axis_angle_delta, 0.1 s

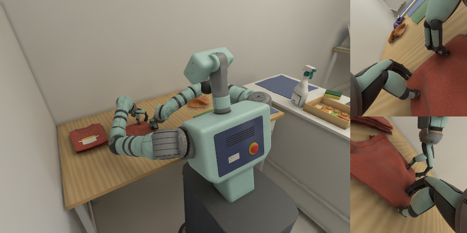R 508 130 803, 2 -1 -100, 100 5 2, 38, tips 13 14 104, 18 65 105, 3 64 105. L 634 159 800, 0 1 -100, -31 95 1, 37, tips 13 -15 105, 18 -65 105, 3 -64 105. Base. Camera -401 466 1523, 74 -39 -55, -48 -87 -4

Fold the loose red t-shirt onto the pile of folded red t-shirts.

right position: 0.0 0.1 -0.4; rotation: 0.15 -0.99 0.00 0.9; gripper: 3.7; thumb: 0.0 0.0 0.0; middle: 0.0 0.0 0.0
left position: 0.0 0.0 -0.2; rotation: 0.84 0.54 0.00 1.6; gripper: 3.8; thumb: 0.0 0.1 0.0; index: 0.0 0.0 0.0; middle: 0.0 0.0 0.0
base: 0.0 0.0 0.0
